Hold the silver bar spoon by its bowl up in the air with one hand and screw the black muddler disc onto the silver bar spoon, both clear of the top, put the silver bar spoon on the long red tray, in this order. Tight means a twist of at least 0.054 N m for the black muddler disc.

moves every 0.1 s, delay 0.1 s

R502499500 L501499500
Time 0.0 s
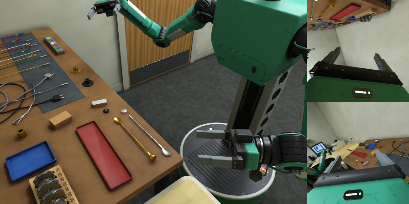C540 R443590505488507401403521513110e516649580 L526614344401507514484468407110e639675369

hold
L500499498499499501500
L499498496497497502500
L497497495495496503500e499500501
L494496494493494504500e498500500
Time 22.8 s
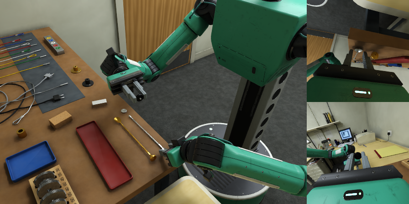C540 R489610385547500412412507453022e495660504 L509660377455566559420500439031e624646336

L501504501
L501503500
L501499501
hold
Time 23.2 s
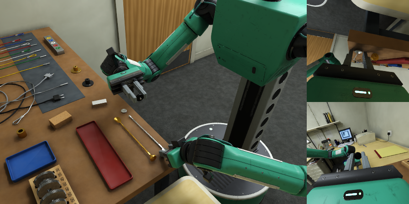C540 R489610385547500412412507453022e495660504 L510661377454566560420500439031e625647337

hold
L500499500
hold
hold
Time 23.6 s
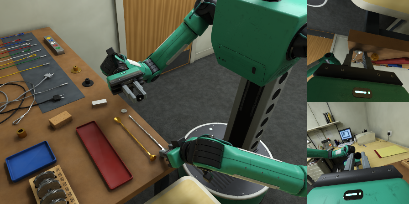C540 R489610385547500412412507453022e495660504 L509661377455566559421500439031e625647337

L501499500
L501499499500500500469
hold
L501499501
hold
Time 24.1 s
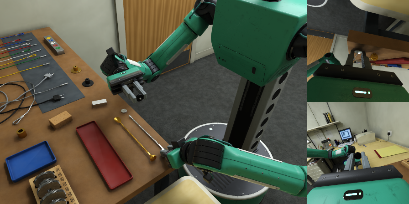C540 R488610385547500412412507453022e495660504 L510661377455566559420500439023e625646336

L501499501
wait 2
L500496501
L500493501
L501487501
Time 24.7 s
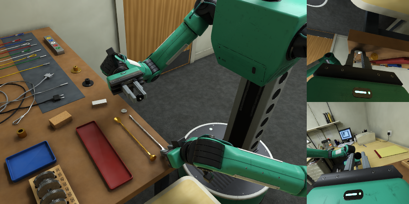C540 R488610385547500412412507453022e495660504 L510660377455566559420500439022e625646336

L501482500
L501477497499500502500
L502475494497500505500
L505476488495501508500
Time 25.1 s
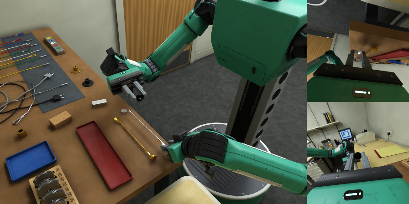C540 R488610385547500412412507453022e495660504 L510652376453566559421498439022e624644335

L506478482493502512500
L508482475490502516500
L509485471487502519500
L510485468486502521500
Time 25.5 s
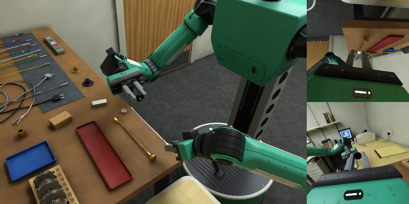C540 R488610385547500412412507453022e495660504 L512645369444564553421479442022e630641332

L510484467486502522500
L510482466487502522500
L510481466486502522500
L510479466486502522500
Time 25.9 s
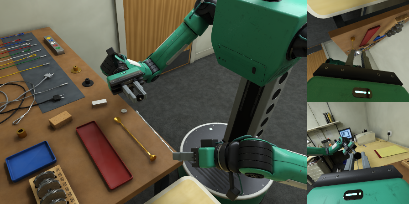C540 R489610385547500412412507453022e495660504 L517637352425550542434440454022e645639331

L510478467486502522500
L509476467486502522500
L509474466486502522500
L509473466486502522500e503516511
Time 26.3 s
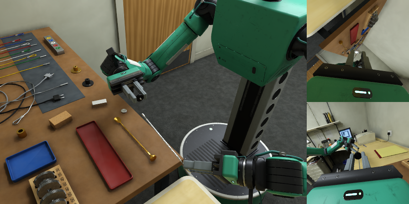C540 R489610385547500412412507453022e495660504 L521627337412531536457414471022e655640333

L509472467486502521500e496519512
L507472472487502520500
L505473479488501519500
L501479488490501515500
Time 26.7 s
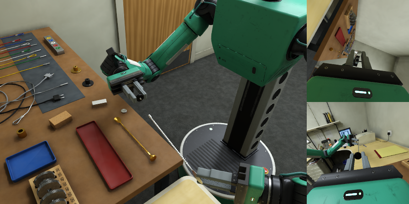C540 R489610385547500412412507453022e495660504 L524616324407510535486402490022e655647338

L498484497493501510500
L495489506496501506500
L494494511498500504500
L495497510
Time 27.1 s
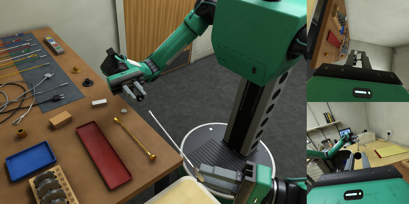C540 R489610385547500412412507453022e495660504 L523610323407500536499400499022e650651340

L497498508
hold
L500499503
hold
